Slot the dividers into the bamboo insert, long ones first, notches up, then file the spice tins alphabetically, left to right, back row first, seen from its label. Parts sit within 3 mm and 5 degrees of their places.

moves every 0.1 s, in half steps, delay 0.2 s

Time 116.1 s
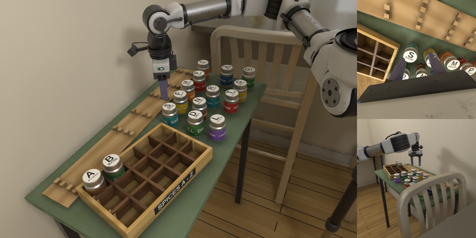C538 R483617434500600501497499600058e570557454

R552500599499504498500
R552500599
R550500601502504499500
R550500601
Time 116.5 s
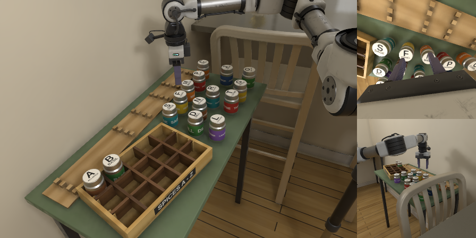C538 R494617455500600501500499600058e583558456

R552500599500504500500
R552502599
R551502598500504500500
R548502593
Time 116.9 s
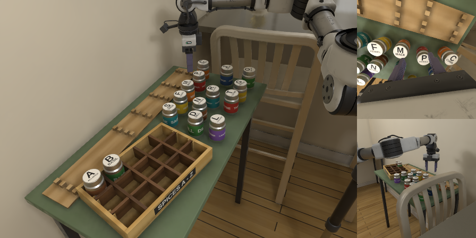C538 R504617476500600501502499600058e592560456

R544506586502502499500
R535512568
R524518551
R514518531
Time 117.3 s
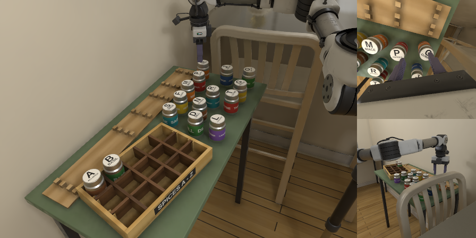C538 R514617495500600501504499600058e596562456

R507516515
R502510503
hold
hold
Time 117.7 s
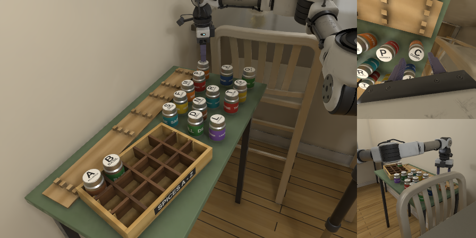C538 R517621501501600501503499600058e596564457

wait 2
R500512500
R499524498
R499536498
R500538500500500500476
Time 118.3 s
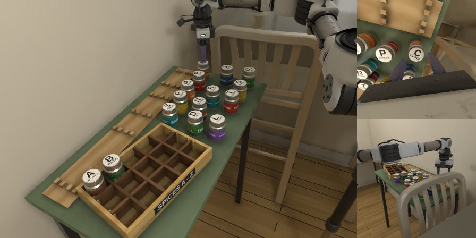C538 R517622501500600502503498600058e596564457

R498530501
R498518501
R500508500
hold
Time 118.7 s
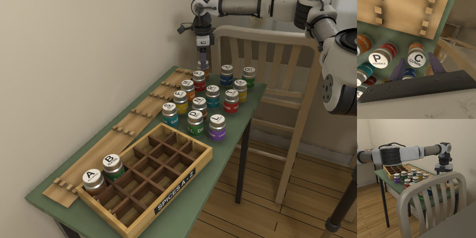C538 R517629501501600502503498600058e596568457

hold
hold
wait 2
R500488500
R500470500
